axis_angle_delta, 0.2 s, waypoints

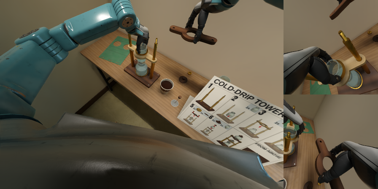R 592 -120 1092, 0 0 -100, 96 28 0, 86, tips 15 -3 125, 21 98 127, 4 97 125. L 584 104 988, 0 1 -100, -96 29 1, 52, tips 16 -12 124, 21 -78 125, 5 -79 125. Base. Camera 126 12 1349, 43 9 -90, 20 -98 0

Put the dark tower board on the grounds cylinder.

right position: 0.0 0.0 0.0; gripper: 7.1; thumb: 0.0 1.7 0.2; index: 0.0 -0.8 0.2; middle: 0.0 -0.8 0.0
left position: 0.0 0.0 -0.7; gripper: 3.7; thumb: 0.1 -2.0 -0.3; index: 0.0 1.3 -0.2; middle: 0.0 0.7 -0.1
base: 0.0 0.0 0.0
